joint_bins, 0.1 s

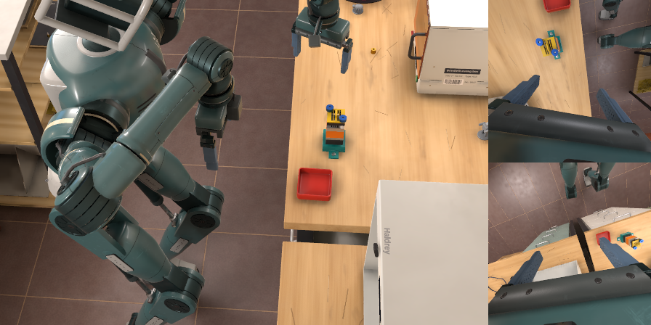R joints 148 48 -105 108 -44 105 -118, 321 -199 372, 0 1 -100, 0 100 1, 110. L joints 132 36 -125 97 -58 81 -61, 462 193 218, -1 1 -100, -95 31 1, 110. Torso joints 375. Base. Camera 586 -1044 1448, -15 59 -79, 98 20 -4

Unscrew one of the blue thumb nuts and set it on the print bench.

128 129 128 128 128 128 128 255 123 119 125 123 130 122 168 255 128 128 128 128
